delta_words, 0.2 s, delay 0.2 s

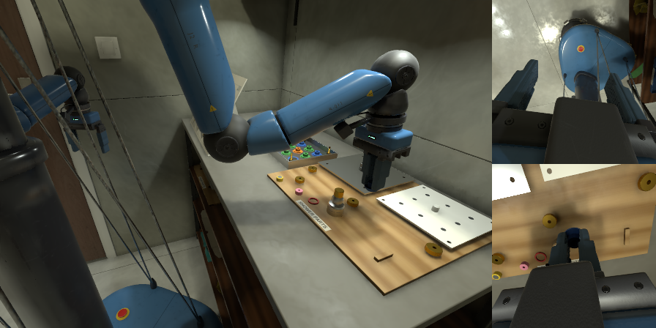R 283 270 451, 10 100 0, 38 -4 -93, 17. L -527 331 752, 0 100 0, 100 0 -9, 94. Base. Camera 377, 1 46 89, 100 -1 0

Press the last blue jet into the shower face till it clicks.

R left 33 down 1 away 95 tipaway 2 close 17 L right 0 B500500500
